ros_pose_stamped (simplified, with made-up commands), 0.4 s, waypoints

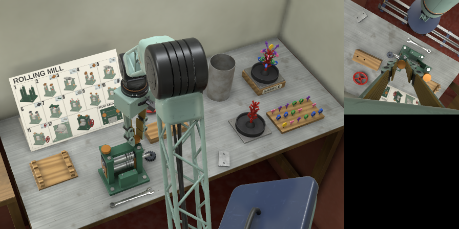R -79 -595 198, 0 0 -100, 95 31 0, 32. Base. Camera 411 469 1611, -34 -58 -74, -88 47 4
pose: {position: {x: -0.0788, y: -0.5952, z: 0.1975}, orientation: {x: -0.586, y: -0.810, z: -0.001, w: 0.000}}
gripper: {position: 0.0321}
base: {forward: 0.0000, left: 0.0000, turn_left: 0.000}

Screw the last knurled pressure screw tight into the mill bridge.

pose: {position: {x: -0.0783, y: -0.5949, z: 0.1989}, orientation: {x: -0.696, y: -0.718, z: -0.001, w: 0.000}}
gripper: {position: 0.0424}
base: {forward: 0.0001, left: 0.0000, turn_left: 0.000}
